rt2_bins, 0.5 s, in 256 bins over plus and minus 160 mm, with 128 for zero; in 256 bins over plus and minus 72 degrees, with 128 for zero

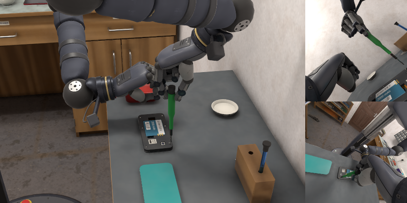R 501 -152 1029, 0 8 -100, -99 17 1, 1, tips 16 37 124, 16 62 125, 7 45 63, -10 43 56, -22 42 51. L 490 -36 961, 83 26 -49, -51 2 -86, 0, tips 21 -44 81, 17 -48 124, 6 -44 74, -10 -40 66, -23 -38 60. Base. Camera 509 -868 1489, -6 83 -56, 100 7 -1

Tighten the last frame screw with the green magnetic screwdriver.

0 126 129 128 129 128 90 255 128 128 128 128 128 128 128 128 128 128 128 128 128 128 128 128 128 128 128 128 128 255 128 128 128 128 128 128 128 128 128 128 128 128 128 128 128 128 128 128
